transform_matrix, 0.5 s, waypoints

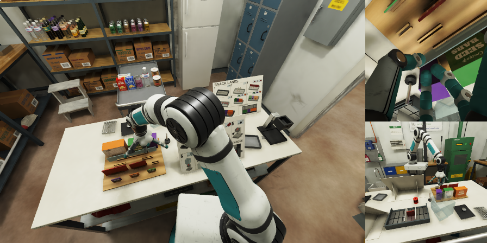R 428 430 137, 1 2 -100, 95 32 2, 15, tips 0 -15 146, 113 -37 129, 9 12 147, -9 13 147, -113 -36 129. Base. Camera 19 195 854, 65 4 -76, 7 -100 0
matrix: -0.324 0.946 0.011 0.428 0.946 0.324 0.016 0.430 0.012 0.016 -1.000 0.137; gripper: 0.015; thumb: 0.000 -0.015 0.146; index: 0.113 -0.037 0.129; middle: 0.009 0.012 0.147; ring: -0.009 0.013 0.147; little: -0.113 -0.036 0.129
base: 0.000 0.000 0.000

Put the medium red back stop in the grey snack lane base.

matrix: -0.338 0.941 0.000 0.367 0.941 0.338 0.006 0.469 0.006 0.002 -1.000 0.110; index: 0.113 -0.037 0.130; middle: 0.009 0.012 0.146; little: -0.112 -0.037 0.130
